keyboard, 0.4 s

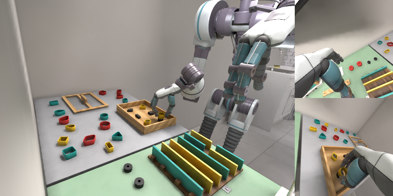R 101 357 771, -3 100 3, -99 -3 17, 29, tips 21 33 153, 33 82 154, 9 83 155. L 228 83 344, 0 100 0, 78 0 63, 119, tips 22 14 152, 30 -130 154, 6 -130 154. Base. Camera 416, 2 34 94, 100 -7 0

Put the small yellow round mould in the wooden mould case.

R> f13 x15
